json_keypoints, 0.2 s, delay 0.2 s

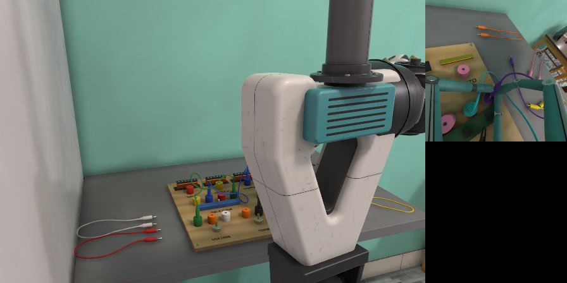R 478 -356 32, 34 -60 -72, -87 -49 0, 5, tips 0 -11 164, 5 6 165, -4 6 165. Base. Camera -342 344 516, 86 -41 -31, -43 -90 -1
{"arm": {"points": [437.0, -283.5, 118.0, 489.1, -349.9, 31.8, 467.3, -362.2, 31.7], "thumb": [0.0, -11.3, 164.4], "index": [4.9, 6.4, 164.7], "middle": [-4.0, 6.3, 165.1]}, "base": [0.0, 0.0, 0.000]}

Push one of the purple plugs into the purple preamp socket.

{"arm": {"points": [432.6, -274.9, 122.8, 481.3, -339.0, 33.1, 461.9, -350.0, 33.2], "thumb": [0.0, 3.7, 157.4], "index": [-8.1, -4.6, 155.7], "middle": [9.0, -4.7, 155.1]}, "base": [0.1, 0.0, 0.000]}
